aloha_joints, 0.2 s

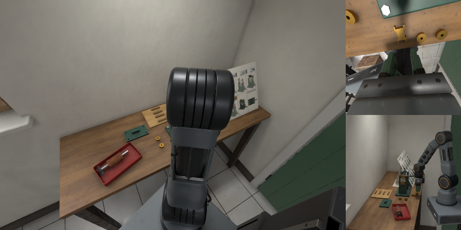R joints 53 6 142 -1 32 -34, 227 -220 832, -1 0 -100, -31 -95 0, 34. Torso joints 414. Base. Head -45 46. Camera -4 110 1443, 49 -49 -72, -71 -70 0
[0.916, 0.101, 2.480, -0.011, 0.565, -0.594, 0.36, 0.414, 0.000, 0.000, 0.000, -0.790, 0.801]

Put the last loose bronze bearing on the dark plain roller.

[0.917, 0.181, 2.492, -0.013, 0.472, -0.584, 0.36, 0.414, 0.000, 0.000, 0.001, -0.789, 0.801]
